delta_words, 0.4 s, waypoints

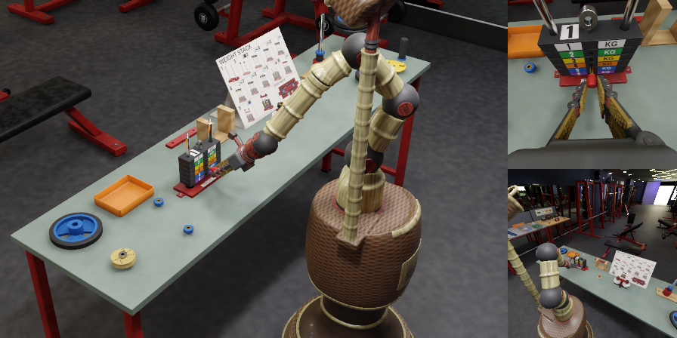R -110 1385 1986, -57 71 42, 61 1 80, 21. Base. Camera 1463, 1 57 82, 100 -1 0

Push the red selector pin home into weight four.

R left 21 away 16 tipaway 0 close 9
